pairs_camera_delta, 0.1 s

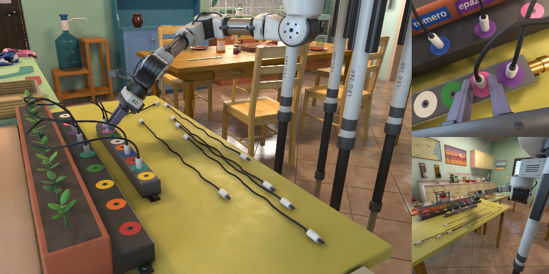R -295 -40 1065, -61 79 6, -37 -35 86, 23. Base. Camera 434, 1 -92 -38

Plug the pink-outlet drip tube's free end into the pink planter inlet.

position x=+4 y=-4 z=+1 rotation rx=-0.1 ry=+0.0 rz=+0.0 grip=+5 | base forward=+0 left=+0 turn_left=+0.0
